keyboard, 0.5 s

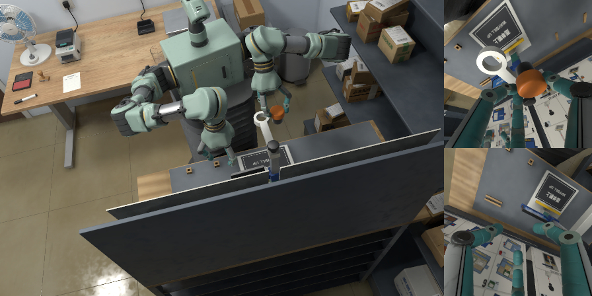R -110 899 601, 1 100 0, 99 -1 15, 58, tips 0 -37 146, 32 18 147, -32 18 147. L 46 916 767, 7 92 -39, 99 -2 13, 27, tips 0 52 146, 5 -3 146, -5 -3 145. Base. Camera 2137, -10 82 57, 99 12 0

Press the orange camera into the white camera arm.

R> a1 L> a35 f10 w18 q3 z12
